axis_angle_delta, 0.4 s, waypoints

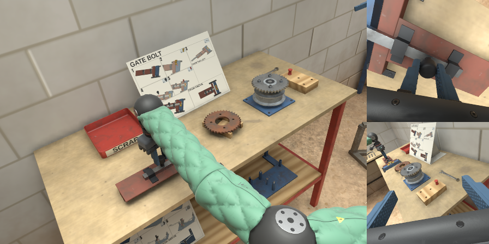R 565 -549 292, 74 62 -27, 62 -78 -8, 110. L 953 411 81, 0 0 -100, 15 99 0, 27. Base. Camera 423 875 767, 52 -59 -62, -81 -58 -12

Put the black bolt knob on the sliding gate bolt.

right position: 0.0 0.0 0.0; rotation: -0.68 -0.73 -0.04 0.1
left position: 0.0 0.0 -0.2; rotation: 0.08 0.07 -0.99 0.6; gripper: 3.7
